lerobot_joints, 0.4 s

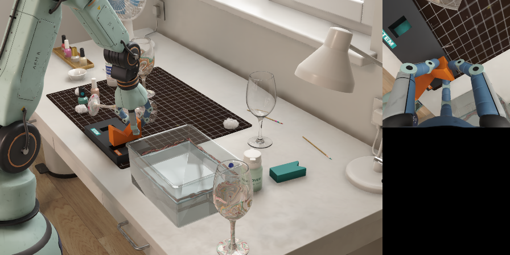R joints -25 11 123 -2 23 86, 375 200 76, 17 15 -97, 50 -86 -5, 23, tips 0 -24 146, 12 5 144, -19 11 146. Torso joints 159. Base. Camera -274 -1229 878, 45 77 -46, 86 -52 -3
{"j1.pos": -24.9, "j2.pos": 11.2, "j3.pos": 123.0, "j4.pos": -1.7, "j5.pos": 23.0, "j6.pos": 85.5, "grip.pos": 16, "thumb_x.pos": 0.0, "thumb_y.pos": -24.3, "thumb_z.pos": 146.1, "index_x.pos": 12.3, "index_y.pos": 4.8, "index_z.pos": 143.6, "middle_x.pos": -18.6, "middle_y.pos": 10.6, "middle_z.pos": 145.6, "t1.pos": 159.1, "forward.pos": 0.0, "left.pos": 0.0, "turn_left.pos": 0.0}

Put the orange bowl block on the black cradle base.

{"j1.pos": -23.2, "j2.pos": 11.2, "j3.pos": 125.3, "j4.pos": 7.2, "j5.pos": 19.0, "j6.pos": 76.5, "grip.pos": 6, "thumb_x.pos": -0.5, "thumb_y.pos": -2.9, "thumb_z.pos": 135.7, "index_x.pos": 8.4, "index_y.pos": -0.3, "index_z.pos": 141.3, "middle_x.pos": -1.8, "middle_y.pos": -9.9, "middle_z.pos": 132.6, "t1.pos": 159.1, "forward.pos": -0.1, "left.pos": -0.1, "turn_left.pos": 0.0}
